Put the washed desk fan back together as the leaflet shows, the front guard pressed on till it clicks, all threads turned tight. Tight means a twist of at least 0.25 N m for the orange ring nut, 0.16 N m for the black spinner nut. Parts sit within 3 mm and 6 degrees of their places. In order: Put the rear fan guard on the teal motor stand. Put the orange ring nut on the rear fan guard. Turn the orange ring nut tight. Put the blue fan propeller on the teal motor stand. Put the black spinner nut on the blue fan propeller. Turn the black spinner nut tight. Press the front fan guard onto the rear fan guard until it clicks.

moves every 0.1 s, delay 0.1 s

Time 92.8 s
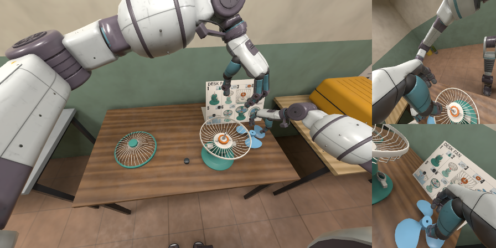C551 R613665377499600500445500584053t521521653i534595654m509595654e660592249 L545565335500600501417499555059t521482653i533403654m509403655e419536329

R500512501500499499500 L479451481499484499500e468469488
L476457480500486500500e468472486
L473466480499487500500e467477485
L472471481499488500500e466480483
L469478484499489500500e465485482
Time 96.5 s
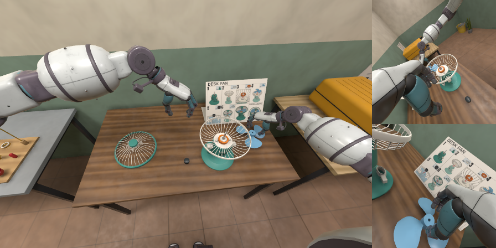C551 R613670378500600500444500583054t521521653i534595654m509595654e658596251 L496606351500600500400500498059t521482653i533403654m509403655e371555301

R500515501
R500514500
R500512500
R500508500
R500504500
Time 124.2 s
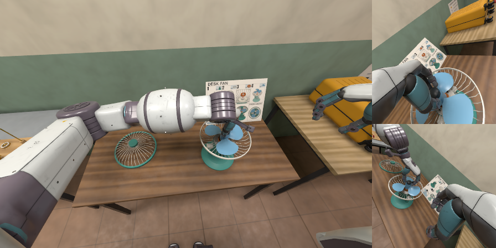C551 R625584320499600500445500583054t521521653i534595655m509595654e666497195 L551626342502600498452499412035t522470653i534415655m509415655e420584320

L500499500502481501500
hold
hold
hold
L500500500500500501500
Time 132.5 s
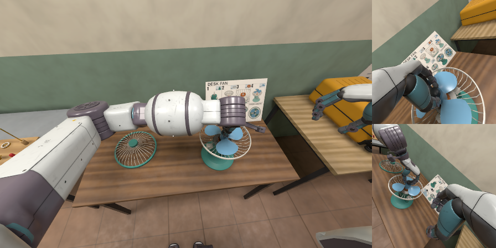C551 R625585321499600500445499583054t521521653i534595655m509595654e666497195 L551626342499600500461499408024t522465653i534420654m509421654e425584322

L499499501500550499500i499507498
L500499501499547499500m500507498e476474501
L500499501499544499500e486465506
L500499501499541499500t500488496
L500499501499538499500
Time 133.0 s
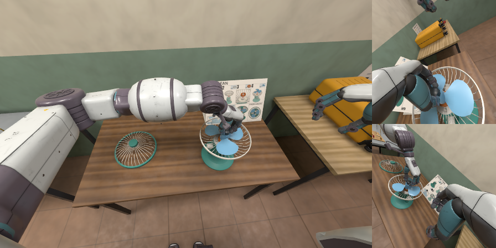C551 R625585320499600500445499583054t521521653i534595655m509595654e666497195 L551626342498600501407499464022t522463653i533420654m509421654e413571323

L500499501499537499500
L500499501499538499500
L501499501499539500500e523501507
L501499501499541501500e530498509
L501499501499545501500
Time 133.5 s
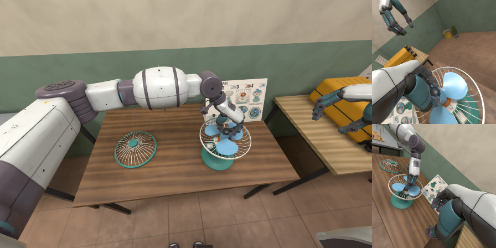C551 R625585320499600500445500583054t521521653i534595655m509595654e666497195 L551626342500600501404500529022t522463653i533420654m509421654e418567325

L501499500499549501500e547500510
L501500500500554501500
L501499500501557502500e562490510
L501499499501559502500t499487497
L501499499501560503500e564483506
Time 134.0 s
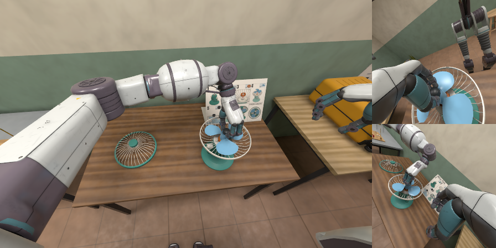C551 R625585320500600500445500583054t521521653i534595655m509595654e666497195 L551626342502600501460500592022t522464653i533420654m509421654e440567330

L501499499501560503500
L501499499501560503500e553479501
L501499499501555502500
L501499499502548502500e531480500
L500499499502536502500
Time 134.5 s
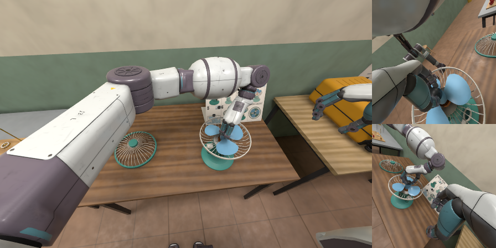C551 R625585320499600500445500583054t521521653i534595655m509595654e666497195 L551626342502600498563500578022t522464653i533421654m509422654e467558331

L500499499502525502500
L500499500501514501500
L500499500501506501500
hold
hold
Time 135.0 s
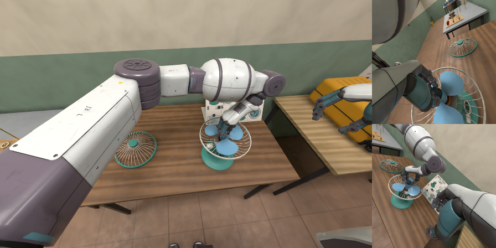C551 R625585320499600500445500583054t521521653i534595655m509595654e666497195 L551626342501600499584500554023t522464653i533421654m509422654e471555331

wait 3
L500498500
hold
hold
L500498500501500500500t498488497i500505499m500505498
L500498499501498500500t499495499i500502500m500502499
L500498500501490501500t500501500i499500500m500501500e498499500
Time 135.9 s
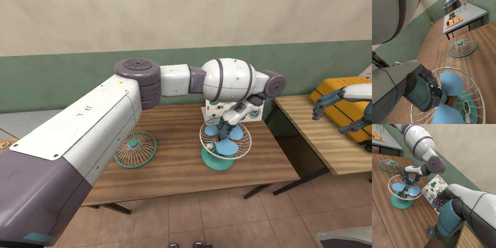C551 R625584320499600500445499583054t521521653i534595655m509595654e666497195 L551626342500600500584500555023t521464653i534420654m509421655e471555331

L500498500500479500500i499499500m500499500
L500499500500464500500t501500500e486510500
L499500501500452499500t501500500i500499500
L498501502500445499500t501502500i500498500m500498500e464517501
L498501501499442499500t501504499i500497499m500496499
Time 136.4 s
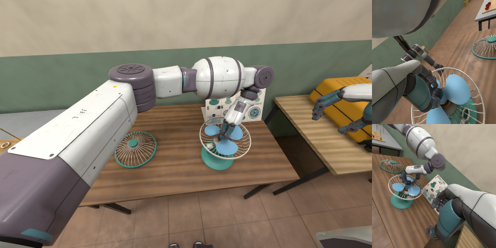C551 R625585321499600500445499583054t521521653i534595655m509595654e666497196 L551626342499600501543499590027t522466653i533418655m509420655e466559331

L498500501499440499500t500503500m500497500e446516499
L499500500499440498500i500499500
L498499501499440498500m500498500e435511494
L498500500499441497500
L498499501500445497500e440501490
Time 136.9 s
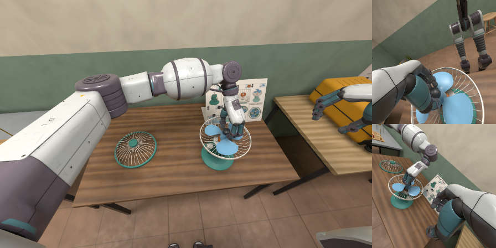C551 R625585320499600500445499583054t521521653i534595655m509595654e666497195 L551626342497600500445498584034t522470653i533415654m509415654e441566330

L499500499500449497500e448489492
L499498500500454498500i500499500e457478494
L499500499500459498500
L500499499501463498500
L500501498501464498500e479500494
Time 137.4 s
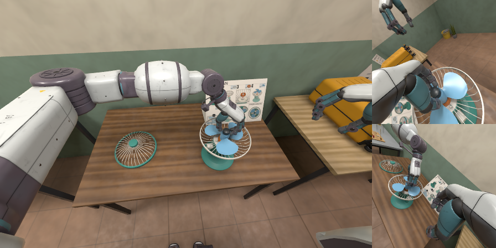C551 R625585321499600500445499583054t521521653i534595655m509595654e666497196 L551626342498600499401498517035t522470653i533415654m509415654e418559327

L500500498501464498500e484525490
L500502498500464499500e490550486
L499500499501463499500e499559483
L499501500501459500500
L500500500502456500500
